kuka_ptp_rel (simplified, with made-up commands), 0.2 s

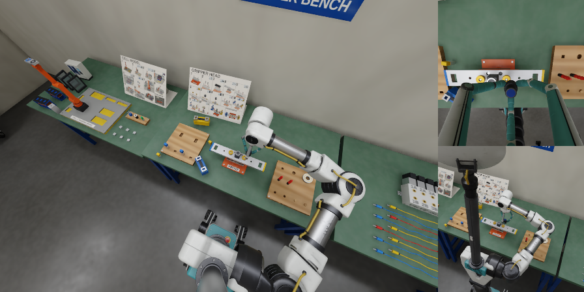R joints 102 21 -79 108 101 -101 -151, 522 32 184, -1 0 -100, -50 -87 1, 26, tips 0 -19 199, 16 10 199, -17 10 199. Torso joints 288. Base. Camera 114 21 974, 43 20 -88, 41 -91 0

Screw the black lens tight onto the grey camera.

PTP_REL {A1 -0.21, A2 -3.21, A3 0.23, A4 -2.18, A5 -0.47, A6 -0.11, A7 -3.44}
GRIP(10.9)
